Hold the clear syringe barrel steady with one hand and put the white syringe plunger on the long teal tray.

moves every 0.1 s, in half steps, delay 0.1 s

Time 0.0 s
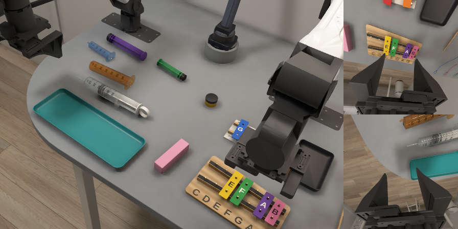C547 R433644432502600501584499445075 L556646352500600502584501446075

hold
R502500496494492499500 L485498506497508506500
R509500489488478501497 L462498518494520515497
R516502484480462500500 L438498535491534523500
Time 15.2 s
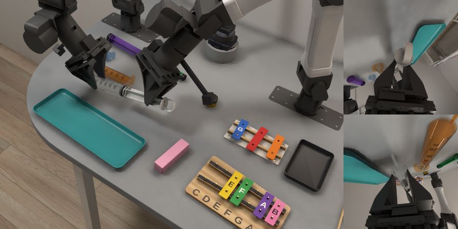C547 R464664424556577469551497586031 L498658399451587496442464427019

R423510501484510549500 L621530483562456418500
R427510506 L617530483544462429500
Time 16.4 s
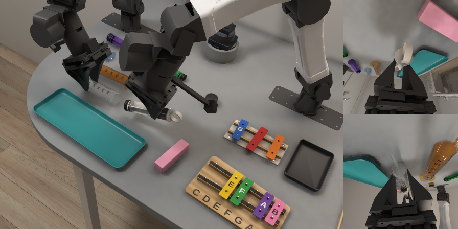C547 R460668424541585467553507585031 L497659392470592525451508413019

R511526505 L368508479515502524500
R505526507506502499500 L365512481511502525500
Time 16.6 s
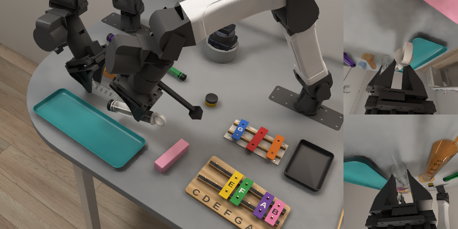C547 R461668424541585468553506585031 L490658390466590527451507413019

R505526507506502499500 L378518478507502527500
L400520479505502527500
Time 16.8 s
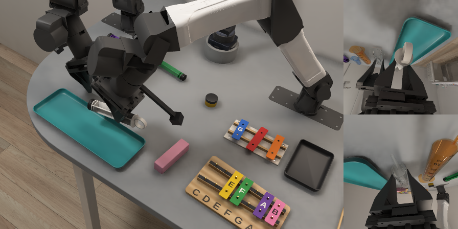C547 R461669424541585468553506585031 L477659388458586528449504414019

L441518487504502521500
L474512495
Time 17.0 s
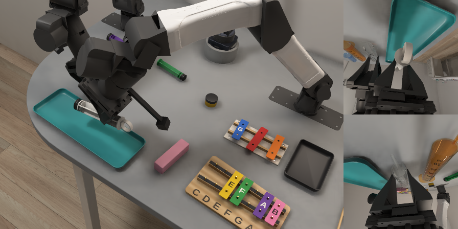C547 R461669424541585468553506584031 L471659387453584529449501414019

L496510500503500506500
hold
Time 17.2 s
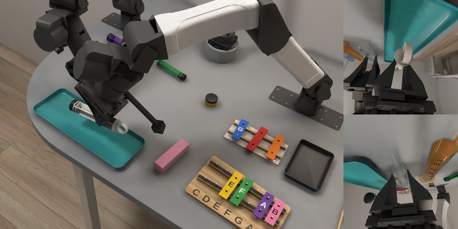C547 R461669424541585468554506584031 L471661387453583529449501414019

hold
hold
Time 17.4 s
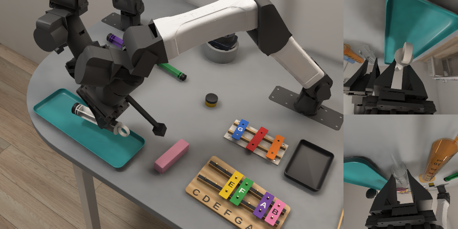C547 R461669424541585468554506584031 L472663387454584530449502414019

L491520495502500502500
L493554493504502498500
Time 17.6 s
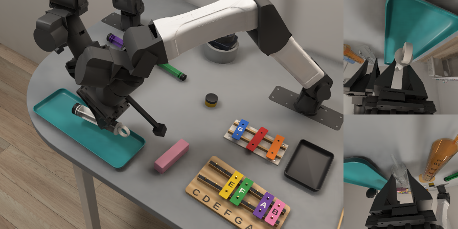C547 R461669424541585468554506584031 L472663387454584529449502414019

L491570493504502496500
L493580493
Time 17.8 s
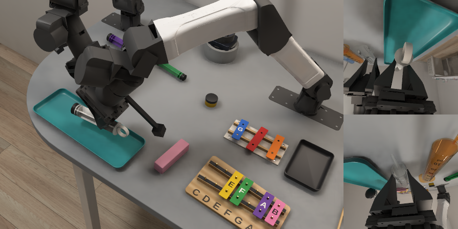C547 R461669424541585468554506584031 L471664387453583529448501414019

L497578494
L496560496
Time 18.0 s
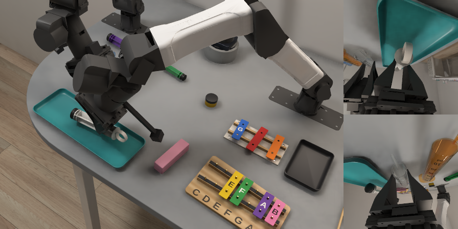C547 R461669424541585468554506584031 L470669386455584530448503414019

hold
hold
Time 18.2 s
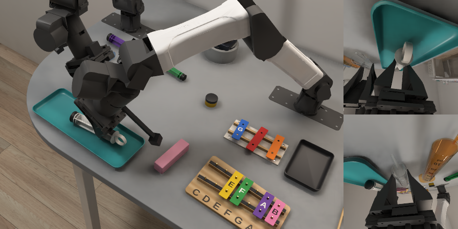C547 R461669424541585468554506584031 L470669386454583530448502414019

L504538498
hold
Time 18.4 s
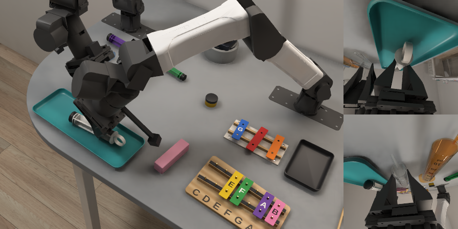C547 R461669424541585468554506584031 L469670386453583530448502414019

R500500500500500500500 L506536499503502494500
hold
hold
L508536501
R500500500
hold
hold
hold
R500500500
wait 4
R500500500500500500511 L508536501503502494511
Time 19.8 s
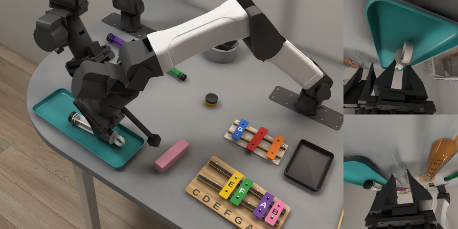C547 R461668424541585468554506584031 L469670386453583530448501415019

hold
hold
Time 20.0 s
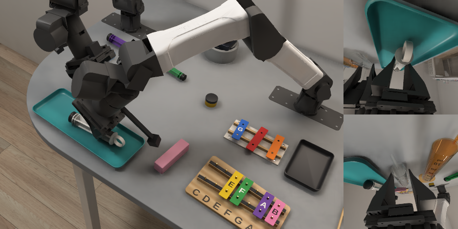C547 R461668424541585468554506584042 L469670386453583530448501415030

hold
R502488504504498498510 L514522504503502492510
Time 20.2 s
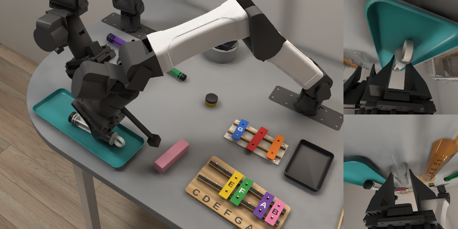C547 R461668424541585468554506584042 L469670386453583530448501415030

R502462514504496496500 L523496509508502487500
R502434522 L531462510
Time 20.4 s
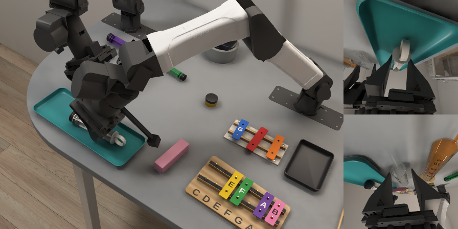C547 R461668425541585468554505584052 L469670386453583530448501415040

R493410523500494496500 L532422502507504491500
R483392524 L530386487504504500500
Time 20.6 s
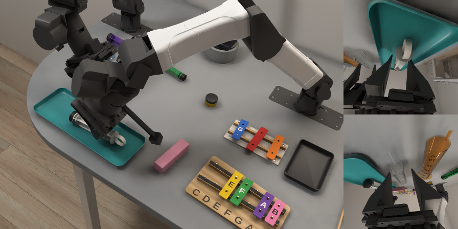C547 R461664426542586471553503585052 L470666386456584531448504415040

R471386525494498499500 L537362474499502508500
R465394524494500499500 L546352467499500512500
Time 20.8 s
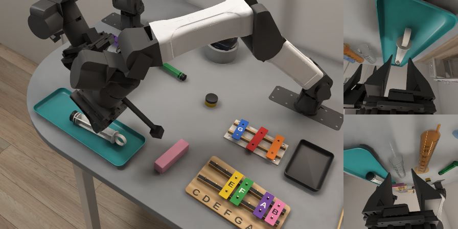C547 R458656426542585469553505585052 L471660385455583532447504415040

R467412522494500499500 L552364468497500512500
R476434519496500500500 L541384476497500512500
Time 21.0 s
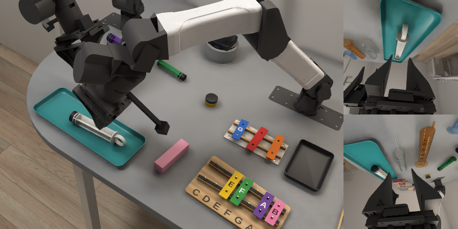C547 R455651427541585467554507584052 L474654383454583531448503415040

L524414487
hold
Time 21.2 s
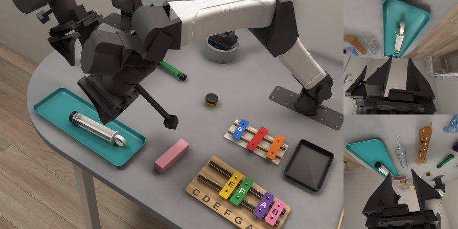C547 R453647428540585466555507583052 L477646380452583529449500414040

R503480506
L507478507
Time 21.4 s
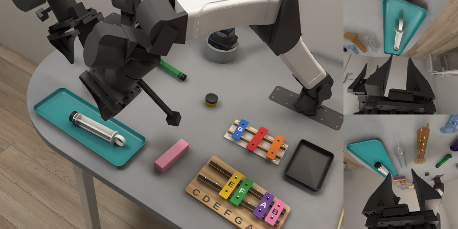C547 R453646429541585467554506584052 L477644380451582529449500414040

hold
hold
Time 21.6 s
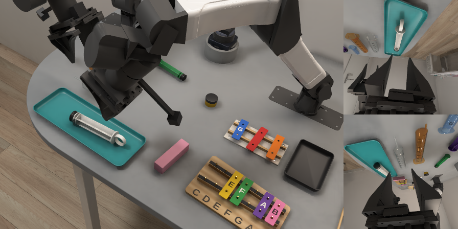C547 R453646430541585468554505584052 L478644380452583529449500414040

hold
hold
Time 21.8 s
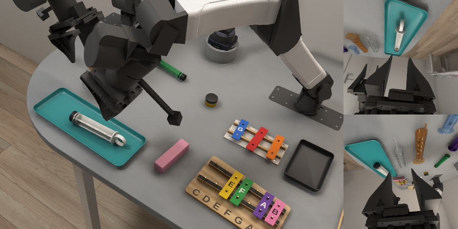C547 R453646430541585468554505584052 L478644380452583529449500414040

hold
hold
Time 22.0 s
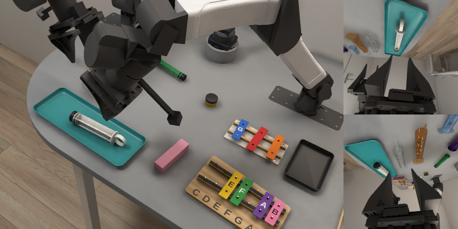C547 R453646430541585468554505584052 L478644380452583529449500414040

hold
hold
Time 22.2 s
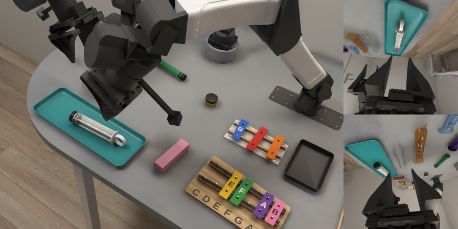C547 R453646430541585468554505584052 L478644380452583529449500414040

hold
hold
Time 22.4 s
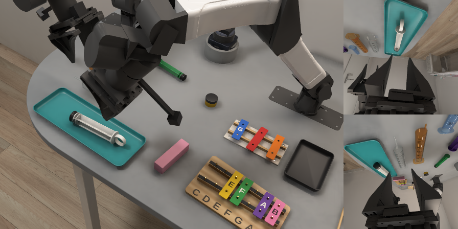C547 R453646430541585468554505584052 L478644380452583529449500414040

hold
hold
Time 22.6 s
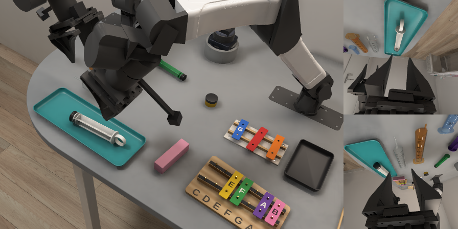C547 R453646430541585468554505584052 L478644380452583529449500414040

done
